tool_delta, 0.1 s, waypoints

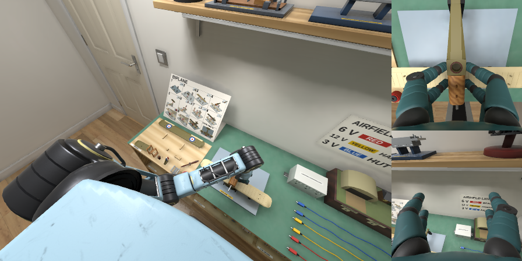R 468 141 87, 36 29 89, 92 5 -39, 112, tips 19 -66 131, 19 66 131, -19 66 131, -19 -66 131. L 194 633 232, 7 99 12, 82 2 -57, 26, tips 19 20 130, 19 -22 130, -19 -21 130, -19 21 130. Base. Head 33 52. Camera 729, 0 79 62, 100 0 0

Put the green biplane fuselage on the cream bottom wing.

R500499500500500500500 L500500503500500500485t500488496i500522492m500521492r500480492 B500500500
